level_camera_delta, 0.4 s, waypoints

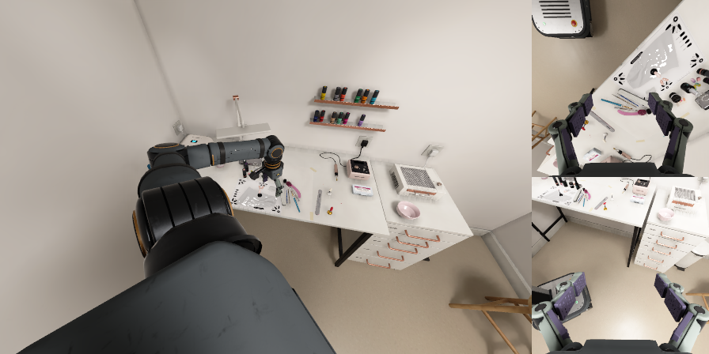R 531 581 -94, -10 62 78, 99 0 12, 106. L 24 624 495, 0 100 1, -56 -1 83, 89. Camera 1600, 0 75 67, 100 0 0

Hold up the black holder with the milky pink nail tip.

R500500500500500500500 L474581549527453484453
